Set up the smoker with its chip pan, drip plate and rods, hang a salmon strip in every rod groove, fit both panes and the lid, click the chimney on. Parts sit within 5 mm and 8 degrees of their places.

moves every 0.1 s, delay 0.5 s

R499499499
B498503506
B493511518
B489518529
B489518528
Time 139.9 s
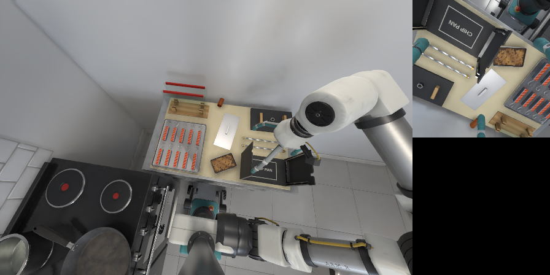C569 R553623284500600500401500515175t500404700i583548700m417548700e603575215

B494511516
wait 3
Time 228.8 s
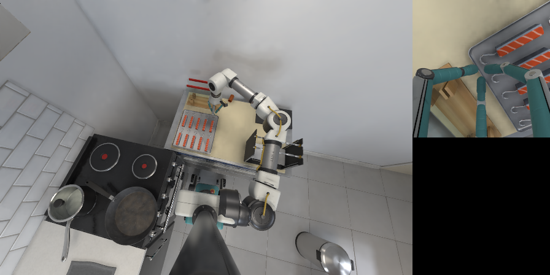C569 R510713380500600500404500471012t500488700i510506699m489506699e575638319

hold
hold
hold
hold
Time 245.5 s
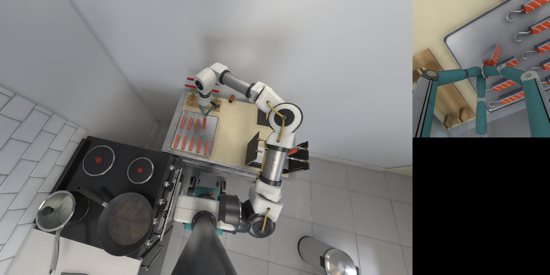C569 R495689362500600501406500467000t500494699i505504699m495503699e563603306

R518465472501486500500
R528467472500483500500
R540473474501480501500
R554480475501477501500
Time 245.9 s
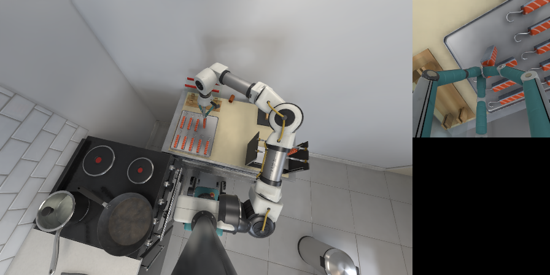C569 R495688361500600501406500466000t500495699i504503699m495503699e564603305

R564484477501476501500
R569487478501475500500e563508465
R571489478501475500500e561512463
R571489478501475500500e559514460
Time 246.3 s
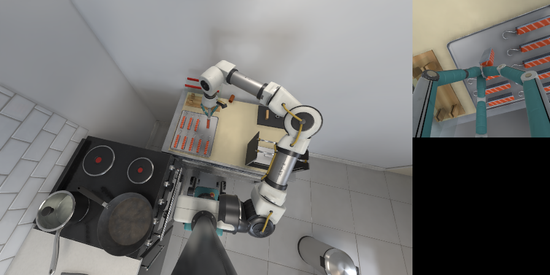C569 R502679354500600502413501451000t500495699i504503699m495503699e572598300

R571489478501475500500
R571490479501475500500
R571490479501475500500
R572490479501475500500
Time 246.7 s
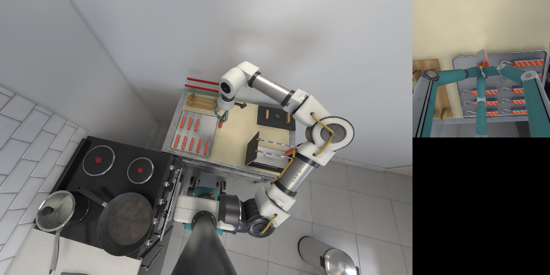C569 R521674347497600503428500431000t500495699i505503699m495503699e591598290

R572489479501475500500e542525455
R572489479501475500500e537524455
R571489479501475500500e533524455
R571490478501475500500
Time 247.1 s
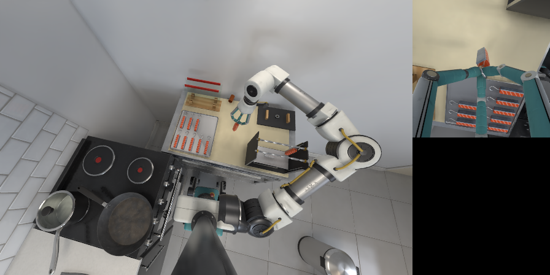C569 R543671341496600504449501414000t500495699i505503699m495503699e608603277

R571490477501475500500
R567491475501477500500
R563492472501478500500
R555494469501481499500
